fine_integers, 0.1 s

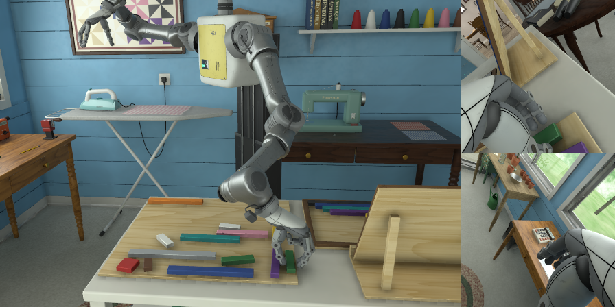R 495 -329 548, 0 0 -100, 100 0 0, 104, tips 9 -10 133, 25 112 135, 7 113 135, -11 113 131. L 362 788 32, -1 0 -100, 80 -60 0, 26, tips 15 -29 134, 26 -72 135, 7 -72 135, -11 -44 71. Base. Camera 948 1423 604, -51 -80 -31, -84 54 -2
49546,-32891,54788,22203,22175,-30,10370,876,-996,13308,2489,11225,13492,653,11268,13534,-1138,11308,13135,36227,78806,3198,-28115,-13985,81,2620,1511,-2945,13391,2572,-7184,13522,685,-7185,13501,-1071,-4359,7104,0,0,0

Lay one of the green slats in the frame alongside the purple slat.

49558,-32904,54778,22211,22182,-28,10370,877,-993,13308,2491,11222,13493,654,11267,13535,-1140,11306,13135,36201,78725,2669,-28109,-13979,58,2653,1519,-2896,13393,2572,-7131,13499,656,-7159,13478,-1067,-4364,7152,-9,21,-2
